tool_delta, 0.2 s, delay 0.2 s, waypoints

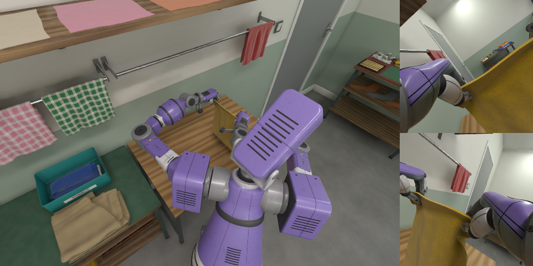R 217 748 752, -2 76 65, 45 -57 69, 0, tips 17 48 121, 22 57 126, 4 54 124, -12 49 122. L 117 747 896, 46 82 35, -66 57 -49, 0, tips 15 -42 124, 22 -51 126, 3 -49 126, -13 -47 122. Base. Camera 1052, 2 75 66, 100 -2 0

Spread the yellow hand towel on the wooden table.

R509431525497501499500t503526485i498476489m500491495r500501500 L498570518503500500500t505464479i496525487m502513492 B500500500
